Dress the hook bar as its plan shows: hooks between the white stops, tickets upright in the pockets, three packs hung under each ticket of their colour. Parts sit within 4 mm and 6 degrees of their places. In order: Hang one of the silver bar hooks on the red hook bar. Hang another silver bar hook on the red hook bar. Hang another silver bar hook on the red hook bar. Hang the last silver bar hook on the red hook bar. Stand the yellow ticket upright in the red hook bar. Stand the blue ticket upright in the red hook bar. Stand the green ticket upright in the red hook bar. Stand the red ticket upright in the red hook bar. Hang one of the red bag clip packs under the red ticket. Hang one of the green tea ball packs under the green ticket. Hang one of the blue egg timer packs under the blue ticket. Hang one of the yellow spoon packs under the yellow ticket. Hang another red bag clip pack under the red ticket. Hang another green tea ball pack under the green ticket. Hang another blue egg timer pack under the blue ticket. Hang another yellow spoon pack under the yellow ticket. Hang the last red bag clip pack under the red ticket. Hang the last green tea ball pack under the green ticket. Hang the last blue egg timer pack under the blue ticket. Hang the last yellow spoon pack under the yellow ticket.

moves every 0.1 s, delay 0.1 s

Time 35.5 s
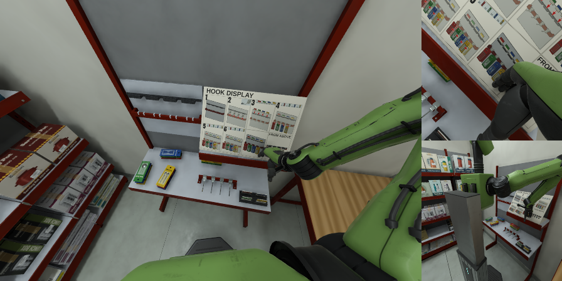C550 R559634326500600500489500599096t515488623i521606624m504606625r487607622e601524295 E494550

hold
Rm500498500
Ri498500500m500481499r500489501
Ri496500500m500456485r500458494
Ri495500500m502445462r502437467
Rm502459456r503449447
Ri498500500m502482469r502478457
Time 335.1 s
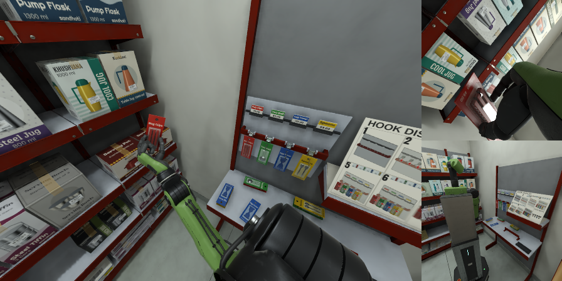C538 R445581356495460591411461478025t514519624i515573626m507545562r490543556e518640270 E456538

B500501417
B501501419
B501501422
B501501426
B501501431
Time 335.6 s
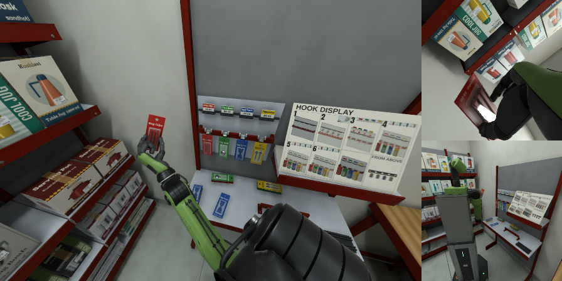C538 R445581356495460591411461478025t514519624i515573626m507545562r490543556e518640270 E456538

B501501437
B501501444
B501501453
B501501461
B500501470
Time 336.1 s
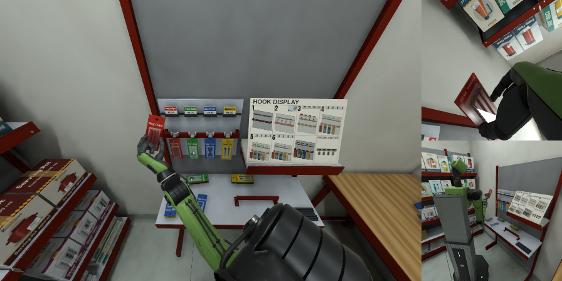C538 R445581356495460591411461477025t514519624i515573626m507545562r490543556e517640270 E456538

B500501480
Rt502510498 B501501490
R499500500
hold
hold
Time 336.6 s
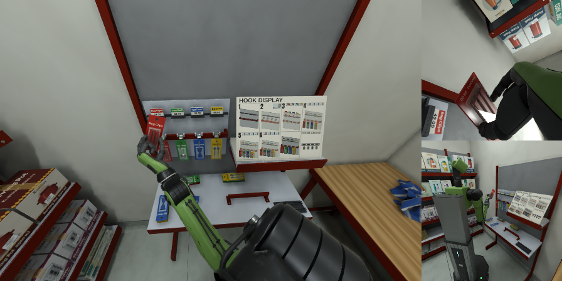C538 R444581356495460591411461478025t515519624i515573626m507545562r490543556e517640270 E456538

hold
B500500500
R500502500
R500508500e500508500
R500517500e500517500
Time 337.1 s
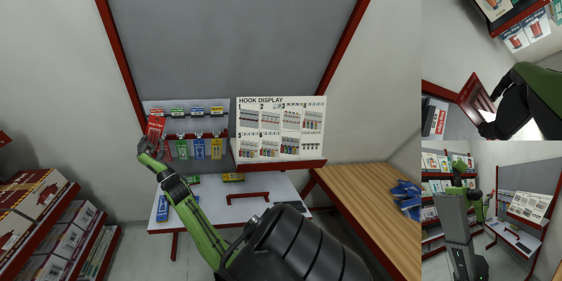C538 R444582356495459591411461477025t515519624i515573626m507545562r490543556e517640270 E456538

R500523500e500522500
R500527500e501522499
R500525500e501522499
R500522500e500522500
R500520500e500521501
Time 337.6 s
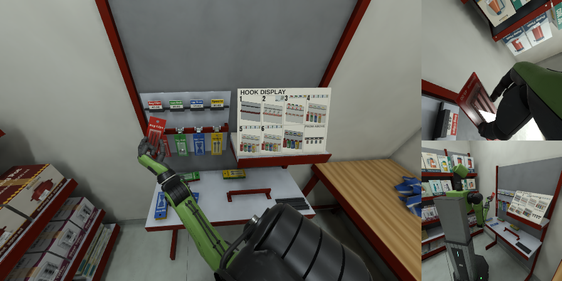C538 R444583356495460591411461478025t515519624i515573626m507545562r490543556e517641270 E456538

R500520500e500521500
R500521500e500521500
R500519500e499521500
R500514500e498520502
R500506500e498513502
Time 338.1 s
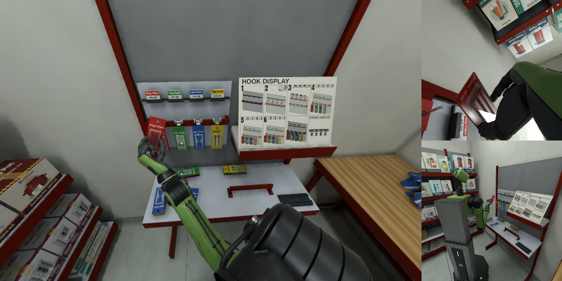C538 R444582356495459591411461477025t515519624i515573626m507545562r490543556e517640270 E456538

hold
hold
hold
hold
R499505501501501498500
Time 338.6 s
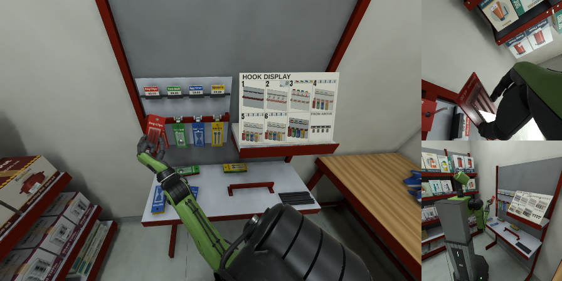C538 R444581356495459591411461477025t515519624i515573626m507545562r490543556e517640270 E456538

R498511503502503496500
R496520505503505493500
R495528508505507489500
R493535510507509486500
R492538512507509484500
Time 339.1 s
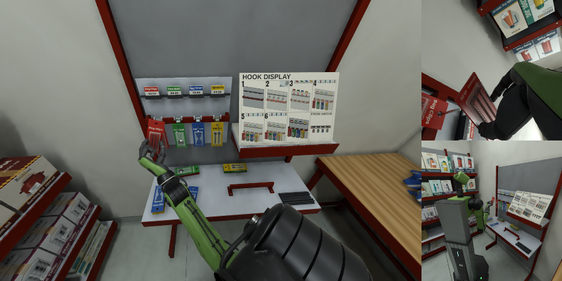C538 R443590358497454589405474483025t515519624i515573626m507545562r490543556e518640270 E456538

R493534513506508485500
R494527513506506487500
R495520511504504490500
R496513509502503493500
R498506505
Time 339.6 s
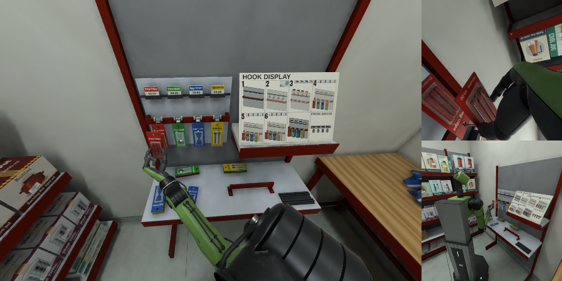C538 R439605365496446584400498493025t515519624i515573626m507545562r490543556e517639274 E456538

R499502501
hold
hold
R499500504
R499500509500499500500
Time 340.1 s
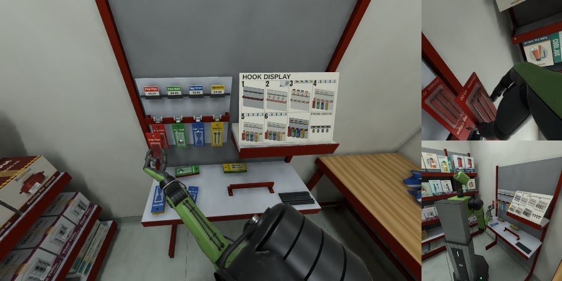C538 R439606366495446584400500494025t515519624i515573626m507545562r490543556e517639275 E456538

R499500512
R499501512
R499502511
R499501510500500499500
R499501510
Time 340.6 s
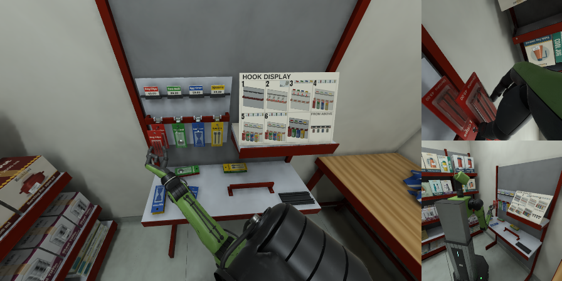C538 R438607372494446584400500493025t515519624i515573626m507545562r490543556e517638281 E456538

R499502510500500500500
R499501512
R499500514
R499501513500500500500
R499501510
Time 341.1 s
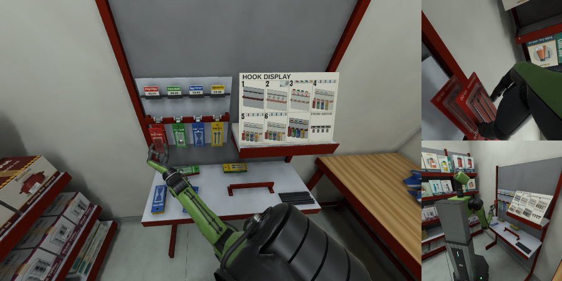C538 R438607378493445583400500492025t515519624i515573626m507545562r490543556e516636287 E456538

hold
R500499501
hold
hold
hold
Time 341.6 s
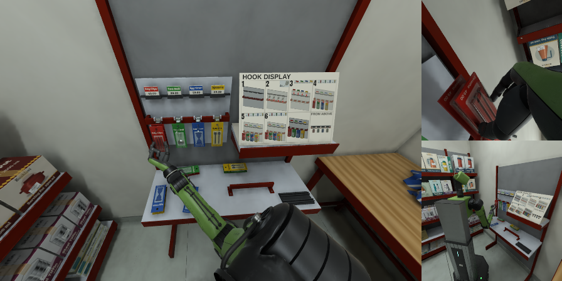C538 R438607380493445583400501492025t515519624i515573626m507545562r490543556e516636288 E456538

R500501500
R500502500
R500502500
R499502499
Rt501508499i501492498
R500501500t500503500i500497500
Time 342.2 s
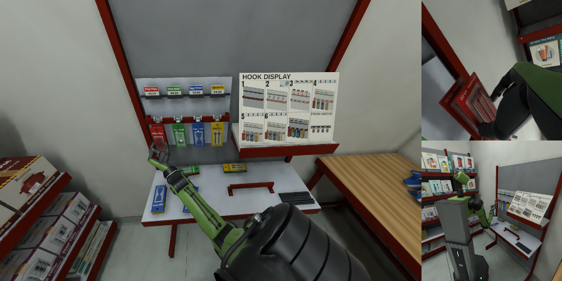C538 R438608380493445583400500492025t515519624i515573625m507545562r490543556e516636287 E456538

Rt500499500i500501500
Rt500498500i500502500
Rt500497500i500503500
Rt500496500i500504500
Rt500498500i500504500m500499502r500499502
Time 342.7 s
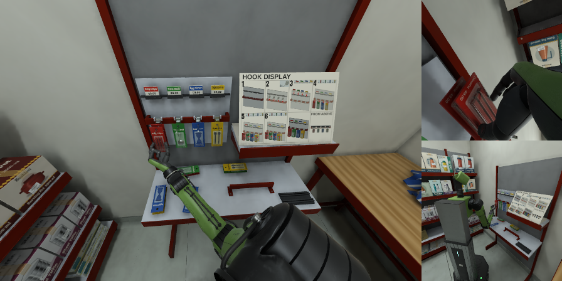C538 R438608380493445583400500492031t515515624i515577626m507545562r490543556e516636288 E456538

Rm500499506r500499505
R500500499t500497500i500504500r500499505
R500503495t500495500i500505500m500500506r500499505
R500506490m500500506r500499505
R501510484m500500505r500499504
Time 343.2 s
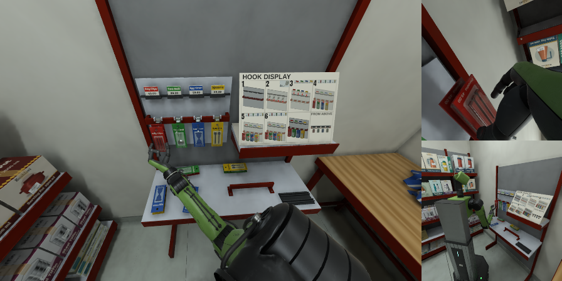C538 R438610378493445584400500492038t515510624i515583626m507544571r490541563e516636286 E456538

R501514479499500500500r500499503
R500519479495499501500m500500502
R497524484490497503500
R494526492484495504500
R492526499480494504500
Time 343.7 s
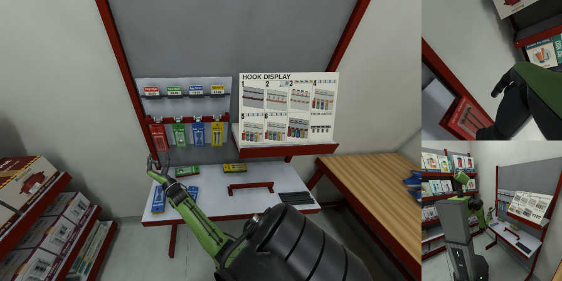C538 R437621370492458590401496489040t515509624i515584626m507543574r490540566e517639276 E456538

R491525505477494505500
R491524508476495506500
R492522510475496506500
R493522510475497506500
R495520510475498506500
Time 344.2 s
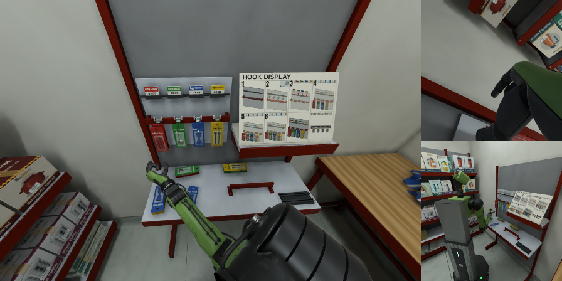C538 R432635374486499599403480486040t515509624i515584626m507543574r490540566e515638279 E456538

R496520510475499506500
R497519509475501506500
R498518509476502506500
R500517509476503507500
R501516508475505507500
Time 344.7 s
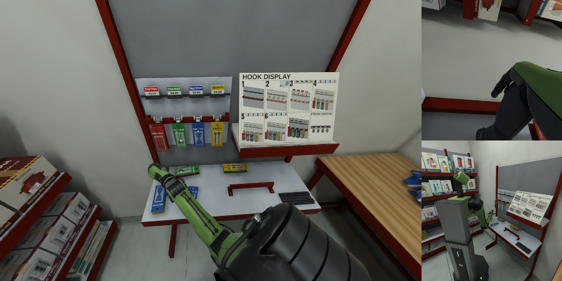C538 R431647379485541590406465501040t515509624i515584626m507543574r490540566e513636285 E456538

R503515508476506506500
R504513508476508506500
R506513508477509506500
R507511508477510506500
R509509508478512506500
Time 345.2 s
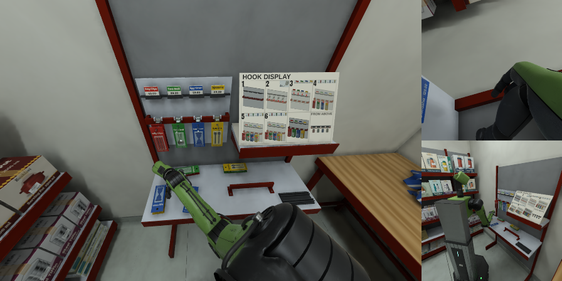C538 R434656382490574566413461531040t515509624i515584626m507543574r490540566e511633292 E456538

R510508508478513506500
R512507509479514506500
R513506509480515505500
R515505509481516505500
R517505509482518504500
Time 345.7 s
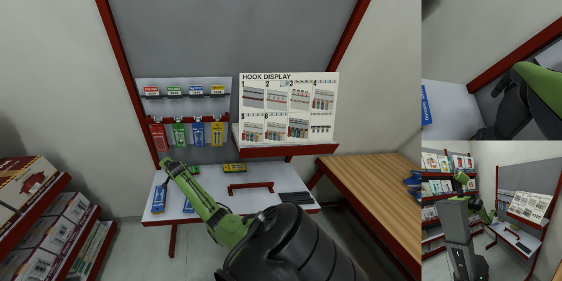C538 R441661386496594533433473569040t515509624i515584626m507543574r490540566e510629300 E456538

R519504510483519504500
R521503510484519503500
R523502511485520502500
R524502511487520502500
R524501511489518501500
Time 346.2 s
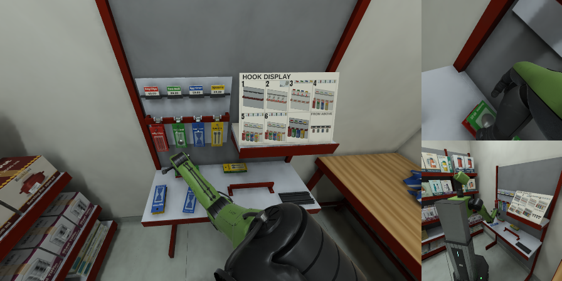C538 R451662390497600508460491591040t515509624i515584626m507543574r490540566e511625308 E456538

R522501509492515500500
R518500508495511499500
R513501506496507499500
R508500504
R503499501500501500500
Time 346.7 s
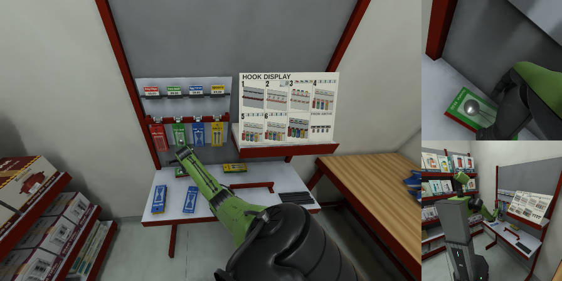C538 R460663393499600499478501597040t515509624i515584626m507543574r490540566e513622313 E456538

hold
hold
R500504501
R500508502500500501500
R500510503
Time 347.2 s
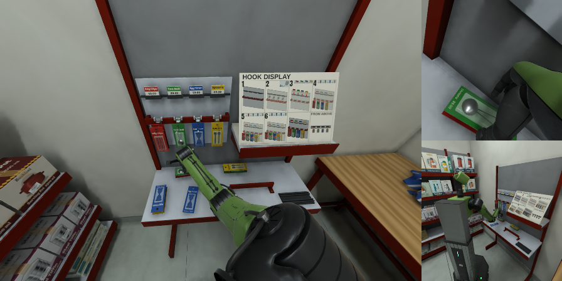C538 R460664394498600499478500598040t515509624i515584626m507543574r490540566e513622313 E456538

R500511503500501501500
R500510503
R499509502
R499507501
R500506501
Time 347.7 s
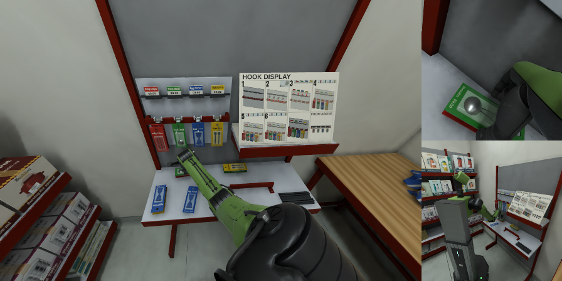C538 R460670395497600499478500598040t515509624i515584626m507543574r490540566e512622313 E456538

R501503501500500500500
hold
hold
Rt500505500i500496500
hold
Rt500505500i500495500
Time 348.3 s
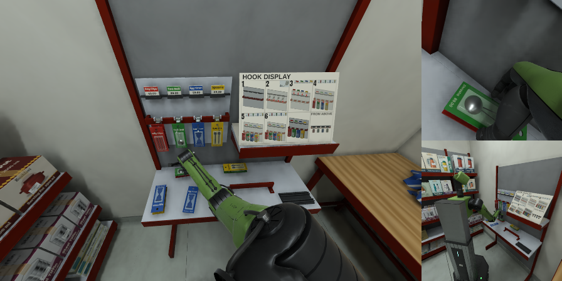C538 R460670395497600499479500598035t515513624i515581626m507543574r490540566e512621313 E456538

Rt500504500i500495500
Rt500504500i500495500
Ri500495500
Rt500504500i500495500
Ri500494500
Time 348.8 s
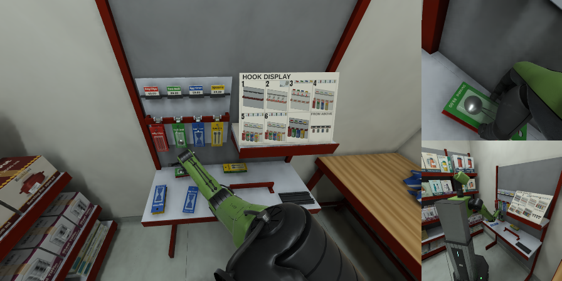C538 R460670395497600499479500598026t515517624i515574626m507543574r490540566e512621313 E456538

Rt500499500i500498499
Rt500504500i500495499m500500499r500500499
Rt501509499i501491498m500500497r500500497
Rt501511499i501491499
Rt501511498i501490498m500500497r500500497
Ri501489498m500500497r500500497
